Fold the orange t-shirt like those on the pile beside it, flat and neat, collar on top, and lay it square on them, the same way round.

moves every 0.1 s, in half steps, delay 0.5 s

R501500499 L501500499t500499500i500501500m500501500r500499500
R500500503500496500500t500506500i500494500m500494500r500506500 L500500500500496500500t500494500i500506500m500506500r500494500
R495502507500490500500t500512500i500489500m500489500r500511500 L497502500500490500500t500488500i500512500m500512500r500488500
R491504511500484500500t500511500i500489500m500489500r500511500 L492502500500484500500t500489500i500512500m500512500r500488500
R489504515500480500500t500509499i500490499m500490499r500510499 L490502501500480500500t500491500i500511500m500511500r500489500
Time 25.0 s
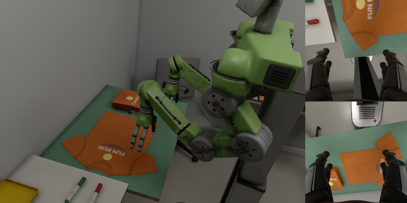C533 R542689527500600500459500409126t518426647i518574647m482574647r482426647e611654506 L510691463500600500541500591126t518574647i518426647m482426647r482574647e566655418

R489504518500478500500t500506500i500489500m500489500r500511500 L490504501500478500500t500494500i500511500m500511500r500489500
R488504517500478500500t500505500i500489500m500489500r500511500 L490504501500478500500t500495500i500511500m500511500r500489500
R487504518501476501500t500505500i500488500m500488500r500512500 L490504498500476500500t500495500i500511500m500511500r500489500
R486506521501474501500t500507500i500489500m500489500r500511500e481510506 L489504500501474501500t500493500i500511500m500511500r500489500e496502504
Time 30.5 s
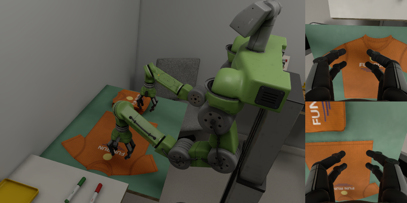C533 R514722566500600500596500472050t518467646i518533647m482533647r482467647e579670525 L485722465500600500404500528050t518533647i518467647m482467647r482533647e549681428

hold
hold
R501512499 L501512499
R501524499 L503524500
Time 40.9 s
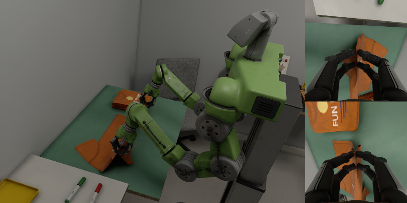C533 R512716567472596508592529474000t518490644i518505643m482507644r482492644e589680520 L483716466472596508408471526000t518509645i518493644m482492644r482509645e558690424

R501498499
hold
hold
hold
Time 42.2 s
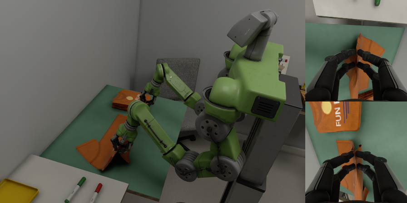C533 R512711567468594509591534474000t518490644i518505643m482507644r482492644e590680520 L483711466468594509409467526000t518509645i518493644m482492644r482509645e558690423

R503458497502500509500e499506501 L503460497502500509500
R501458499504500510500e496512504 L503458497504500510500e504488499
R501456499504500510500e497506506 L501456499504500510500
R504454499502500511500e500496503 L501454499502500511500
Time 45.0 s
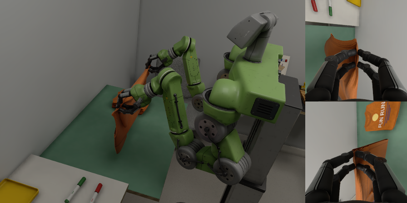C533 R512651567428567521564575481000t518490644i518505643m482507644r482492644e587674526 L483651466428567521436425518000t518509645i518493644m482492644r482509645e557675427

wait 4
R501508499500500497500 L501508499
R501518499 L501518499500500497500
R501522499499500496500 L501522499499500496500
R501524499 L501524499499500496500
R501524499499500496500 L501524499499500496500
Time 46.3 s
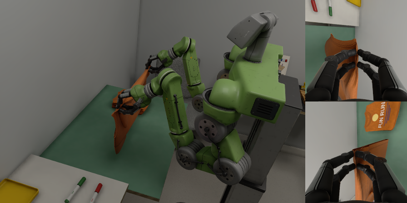C533 R512655567430568520565573481000t518490644i518505643m482507644r482492644e588676525 L483655467430568520435427519000t518509645i518493644m482492644r482509645e557677426

R493522501499500496500 L493524501499500496500
R487524504 L486524502499500496500
R480522505500500497500 L480522505500500497500
R476522506499500496500 L476522506500500497500
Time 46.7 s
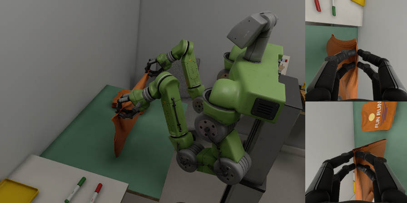C533 R511661567432571520568571480000t518490644i518505643m482507644r482492644e588678524 L482660467432571520432429520000t518509645i518493644m482492644r482509645e558680425

R473522506499500496500 L473522506499500496500
R473524506499500496500 L473522506499500496500
R474522507 L474524507
R476522506500500497500 L476522506500500497500
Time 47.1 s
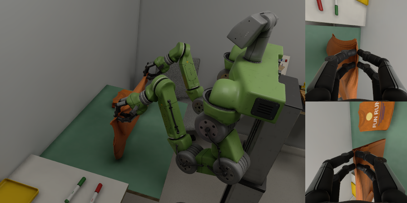C533 R508667568434573519570568480000t518490644i518505643m482507644r482492644e587680525 L479667468435573519430432521000t518509645i518493644m482492644r482509645e556682426

R476522506499500496500 L476524506499500496500
R476522506499500496500 L474524505499500496500
R473524506500500497500 L473522506500500497500
R473524506500500497500 L474524507500500497500
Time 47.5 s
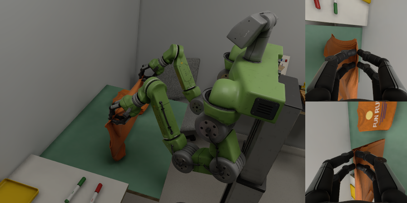C533 R502672570437575518572566479000t518490644i518505643m482507644r482492644e584680526 L472672469437575518428434521000t518509645i518493644m482492644r482509645e553683428

R474522507500500497500 L473524506499500496500
R474522507499500496500 L473522506
R473524506 L473522506499500499500
R473524506500502497500 L474524507499500496500
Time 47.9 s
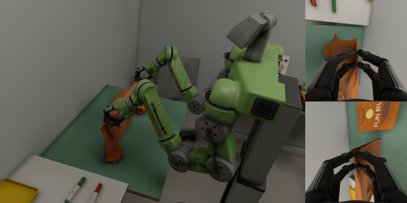C533 R496677572439578517575563479000t518490644i518505643m482507644r482492644e580680527 L467677471439578518426437522000t518509645i518493644m482492644r482509645e549684430

R474522507500500497500 L476522506
R474522507500500497500 L476522506500500497500
R476522506499500499500 L474524505
R476522506499500499500 L474522505499500499500
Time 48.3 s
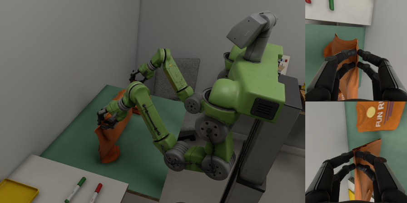C533 R490683574442580517577560478000t518490644i518505643m482507644r482492644e576680529 L461683473442579517424439522000t518509645i518493644m482492644r482509645e545685431

R476522506500500497500 L476522506499500499500
R477522505500500497500 L477522508500500497500
R477520505500500497500 L476522506500500497500
R477520505 L477520505500500497500
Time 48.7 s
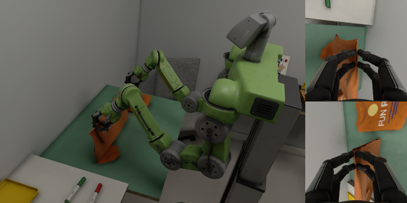C533 R483689576444581516578558477000t518490644i518505643m482507644r482492644e572680530 L454689475444581516422442523000t518509645i518493644m482492644r482509645e541686433

R477520505499500499500 L479520503
R479518506 L480518505499500499500
R480518505500500497500 L480518505
R480518505 L480518505
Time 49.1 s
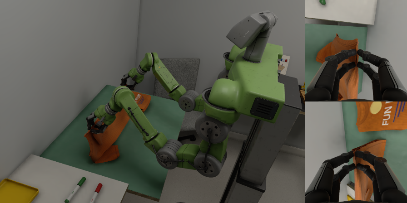C533 R478694577446583516580556477000t518490644i518505643m482507644r482492644e569680532 L449694476446583516421444523000t518509645i518493644m482492644r482509645e537686435

R481516504 L480518505501500499500
R484516504500502500500 L481516504500500497500
R486514505499502499500 L484514504
R484514504499500499500 L484516504
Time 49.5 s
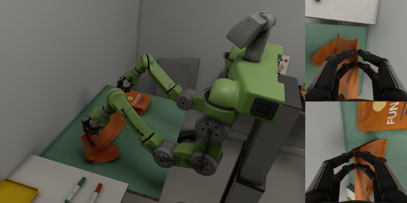C533 R472699579448584515581554477000t518490644i518505643m482507644r482492644e565679533 L443699478448584515419446524000t518509645i518493644m482492644r482509645e534686436

R484514504 L484512504500500500500
R487512504 L487512504
R489510502501500499500 L489510502500500500500
R493504501 L494508500
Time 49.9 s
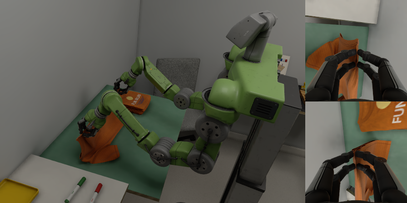C533 R468703580449585515581553476000t518490644i518505643m482507644r482492644e562678534 L439703479449585515419447524000t518509645i518493644m482492644r482509645e531685437

L499500499500500500500
hold
hold
hold
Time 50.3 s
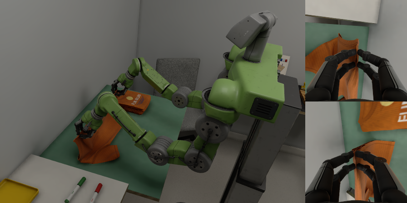C533 R464707581450585515582552476000t518490644i518505643m482507644r482492644e560677535 L435707480450585515418448524000t518509645i518493644m482492644r482509645e529685438

hold
hold
hold
hold
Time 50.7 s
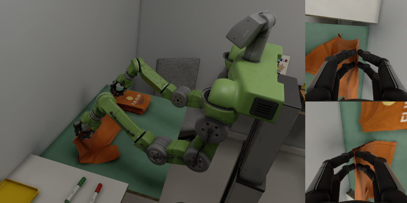C533 R464707581450585515582552476000t518490644i518505643m482507644r482492644e559677535 L434707480450585514418448524000t518509645i518493644m482492644r482509645e528685438

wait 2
R510500496 L510500496
R517500495 L517500495
R521502494 L520500492
R521502494 L520502492
R520504492 L520504492
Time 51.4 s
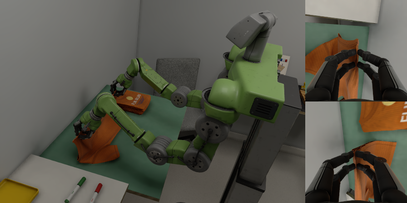C533 R464707581450585515582552476000t518490644i518505643m482507644r482492644e559677535 L435707480450585514418448524000t518509645i518493644m482492644r482509645e528685438

R520506492 L521506494
R521506494 L521506494
R521506494 L521508494
R521508494 L521508494
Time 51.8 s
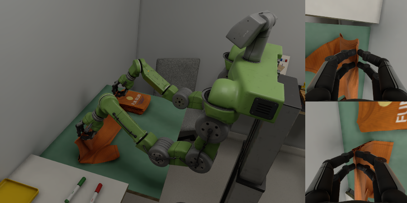C533 R467708580450585515582552476000t518490644i518505643m482507644r482492644e562679534 L438708479450585515418447524000t518509645i518493644m482492644r482509645e531687437

R521512494 L521510494
R521514494 L523514492
R523514492 L523516492
R522516491 L520518492
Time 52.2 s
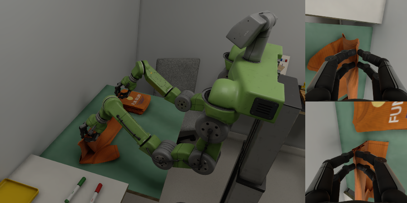C533 R472709579450585515582552476000t518490644i518505643m482507644r482492644e566682532 L442709478450585514418448524000t518509645i518493644m482492644r482509645e535689435

R520520492 L520520492
R521520494 L521520494
R521520494 L523520492
R523518492 L523520492
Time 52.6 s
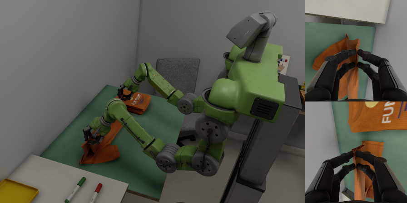C533 R477713577450585515582552476000t518490644i518505643m482507644r482492644e570685530 L448713477450585515418448524000t518509645i518493644m482492644r482509645e540691433

R523520492 L523520492
R523520492499500499500 L523520492
R523522492 L521520494
R521520494 L521522494500500497500
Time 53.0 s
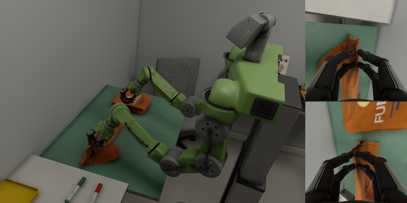C533 R480717576450585515582552476000t518490644i518505643m482507644r482492644e574688528 L452717475450585515418448524000t518509645i518493644m482492644r482509645e544694430

R523522492 L523522492
R523522492 L523522492
R523522492 L523522492
R521522494499500499500 L523522492
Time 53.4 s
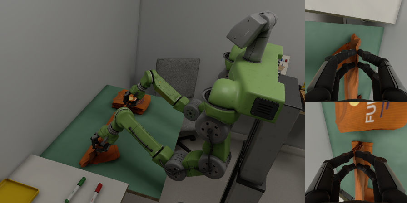C533 R486723575450586514582552476000t518490644i518505643m482507644r482492644e579691526 L457722474450585514418448524000t518509645i518493644m482492644r482509645e549697428

R521520494 L523522492499500499500
R523522492500500497500 L520522492
R521522494 L520520492
R521520494 L521522494
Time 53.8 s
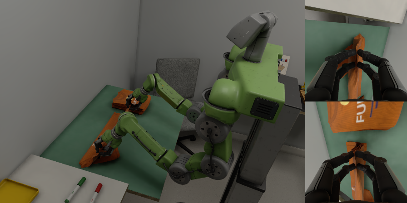C533 R491728573450586514582552476000t518490644i518505643m482507644r482492644e583694523 L461728473451586515418448524000t518509645i518493644m482492644r482509645e554699425

R521520494 L521522494500500497500
R521522494500500497500 L521520494
R519520494 L519520494500500497500
R519520494499500499500 L519520494
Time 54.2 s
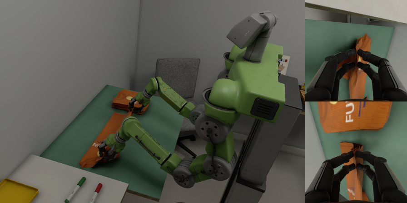C533 R495732572452586514583550476000t518490644i518505643m482507644r482492644e587696521 L465732471451586514417449524000t518509645i518493644m482492644r482509645e558700423

R519518494499500499500 L519520494499500499500
R519516494 L519518494499500499500
R519516494500500497500 L519516494
R519514494 L519514494
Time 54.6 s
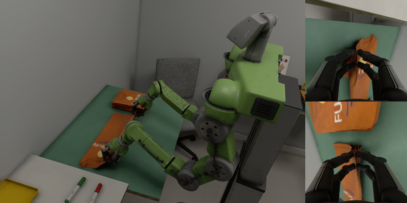C533 R499737571453587514584549476000t518490644i518505643m482507644r482492644e591698519 L470737470453587514416451524000t518509645i518493644m482492644r482509645e562701421

R519514494 L519514494
R519514494 L519512494
R517510495 L517510495
R517508495 L517510495
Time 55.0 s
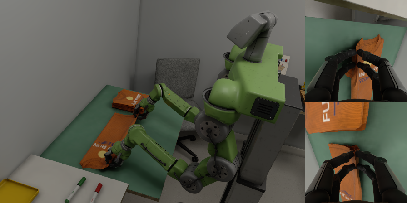C533 R503741570454588513584548476000t518490644i518505643m482507644r482492644e594699517 L474741469454588513416452524000t518509645i518493644m482492644r482509645e565702418

R517508495 L517510495
R517508495 L516508494
R514508495 L514506495
R509502498 L510504496
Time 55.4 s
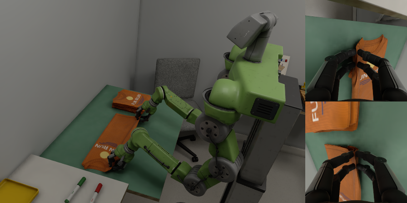C533 R506744569454588513584548476000t518490644i518505643m482507644r482492644e597700515 L477744468454588513416452524000t518509645i518493644m482492644r482509645e569703416

hold
hold
R501500499
hold
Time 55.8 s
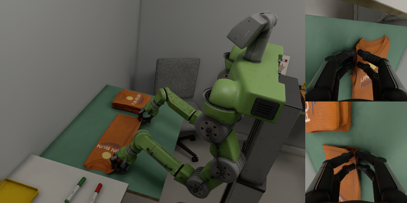C533 R510746568454588513584548476000t518490644i518505643m482507644r482492644e600701513 L481746467454588513416452524000t518509645i518493644m482492644r482509645e572703414

hold
hold
hold
hold
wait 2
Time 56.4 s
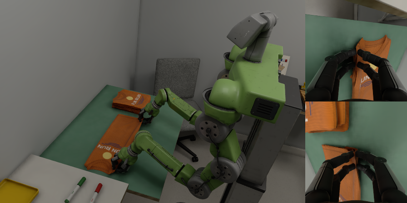C533 R510747568454588513584548476000t518490644i518505643m482507644r482492644e600701513 L481747467454588513416452524000t518509645i518493644m482492644r482509645e572703414

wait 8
R504498499t500522487i500471480m500468479r500532479 L504500499t500478487i500531480m500531480r500466478
R506498497t500509496i500489494m500486493r500514493 L506500497t500492496i500513493m500514493r500485492
R506498497t500497501i500507502m500504501r500497501 L506498497t500503501i500496501m500497501r500502500
R506500497t500490502i500516503m500513502r500487502 L506498497t500511502i500486502m500487502r500512501
Rt500493502i500514503m500511502r500490502 Lt500508502i500489503m500490502r500508501
R504498499t500491501i500514502m500513502r500487502 L504498499t500510501i500487502m500487502r500512501
R504498499t500497500i500504501m500504501r500496501 L504498499t500503501i500496501m500496501r500504501
R506498497t500493500i500506500m500507500r500493500 L506498497t500506500i500493500m500493500r500507500
R506498497 L506500497
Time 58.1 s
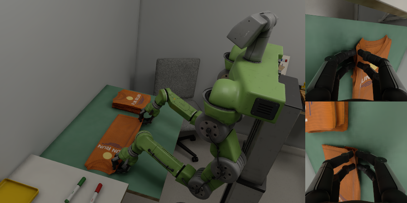C533 R511746567454588513584548476003t518488645i518507644m482509645r482491645e601701513 L482747467454588513416452524003t518511645i518492644m482491645r482510645e573703413

R504498499i500504500 L506500497r500504500
R504498499
R506498497 L504498499t500501500
R506500497 L504498499
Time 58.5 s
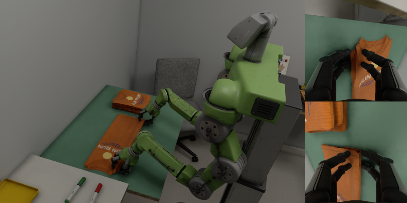C533 R512747567454588513585548476027t518479646i518521647m482521647r482479647e601701512 L482747466454588513416452524026t518521647i518479647m482479647r482521647e573703413

L504500499
hold
hold
L501498499
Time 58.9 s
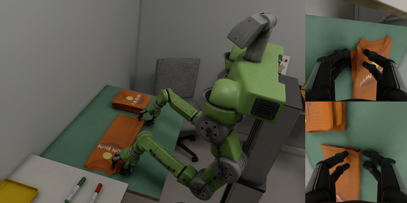C533 R513746567454588513584548476035t518474647i518525647m482526646r482475646e602701512 L483747466454588513416452524034t518525647i518475647m482474647r482525646e574703412

R501496499 L501496499
R504488499 L503488497499500499500
R506480497i500501500r500499500 L506480497500500497500i500499500r500501500
R506476497499500499500 L506476497500500497500
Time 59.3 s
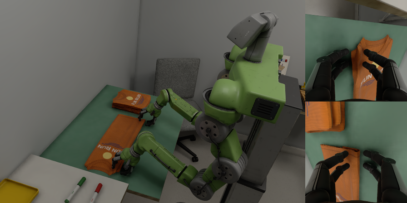C533 R513747567454588513584548476035t518474647i518525647m482526646r482474646e602701512 L484747466454588513416452524035t518526647i518475647m482474647r482525646e574703412

R506472497t500499500m500501500 L503474497t500501500i500499500m500499500
R506470497499500496500 L503472497497500497500r500501500
R504472496i500501500r500499500 L504470499499500496500t500501500i500499500m500499500r500501500
R503472497499500496500m500501500 L506472497499500496500t500501500m500499500
R503472497499500496500t500499500i500501500m500501500r500499500 L506472497499500496500t500501500i500499500m500499500r500501500
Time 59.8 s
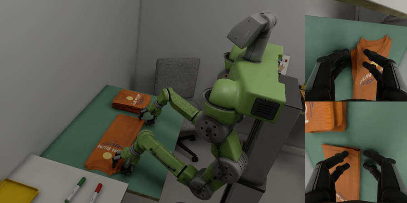C533 R514743566455588513585547475036t518474647i518526647m482526646r482474646e602701512 L484743466455588513415453524036t518526647i518474647m482474647r482526647e574702413

R501472499499500496500i500501500 L504472499499500496500i500499500m500499500
R501474499497500494500t500498500i500502500m500502500r500499500 L503474500499500496500t500501500i500498500m500498500r500502500
R500474497497500494500r500499500 L501476499500500494500t500501500
R499476496499498493500i500502500m500502500r500498500 L500478500499498493500t500502500i500498500r500502500
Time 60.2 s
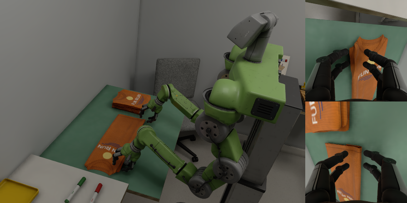C533 R514738566457589513586545475038t518473647i518526647m482527646r482473646e601699513 L485738466457589512414455525037t518527647i518473647m482473647r482527647e572701414

R495478491499494493500 L503478503499496493500m500499500
R491480487498492491500t500498500i500502500m500502500r500498500 L504478507502492493500t500502500i500498500m500498500r500502500
R487480480498490491500i500501500m500501500 L505480512502490493500i500499500r500501500
R481480474499486490500t500498500i500502500m500502500r500498500 L505480514503488492500t500502500i500498500m500498500r500502500
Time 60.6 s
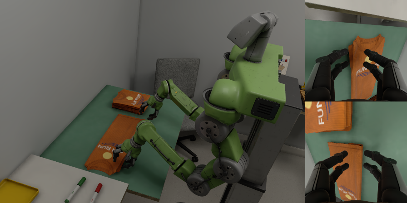C533 R515732566461591511588541474041t518472647i518528647m482528647r482472647e598697514 L486732465461591512412459525040t518528647i518472647m482472647r482528647e570699416

R477480469498482489500 L508482517505484490500
R472480466498478489500t500498500i500502500m500502500r500498500 L509482519505480490500t500502500i500498500m500498500r500502500
R468480459498476489500 L509482522505476490500
R464482455496474487500t500498500i500502500m500502500r500498500 L510482526506476489500t500502500i500498500m500498500r500502500
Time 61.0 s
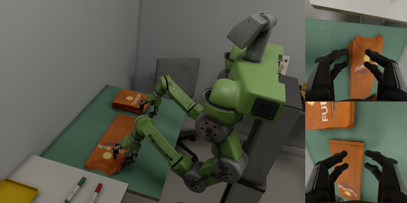C533 R513728564465593509591536478044t518470647i518530647m482530647r482471647e594694517 L486728467465593510409463521044t518530647i518470647m482470647r482530647e566697418

R461484452495472488500r500498500 L510484529507474490500
R458484449495470488500t500498500i500502500m500502500r500497500 L510486529507472490500t500502500i500498500m500498500r500503500
R457486447496468487500i500502500m500502500r500498500 L512486530508470488500i500498500m500498500r500502500
R457488445498468489500t500498500i500503500m500503500r500498500 L512488530508470488500t500502500i500497500m500497500r500502500
